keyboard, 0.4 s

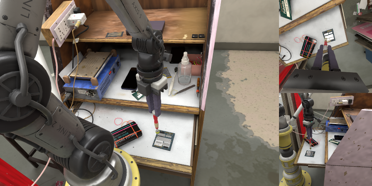R -8 445 412, 0 100 0, 73 0 -68, 15. Camera 598, -8 66 75, 99 12 0

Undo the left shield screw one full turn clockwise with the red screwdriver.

> d1 f12 x15
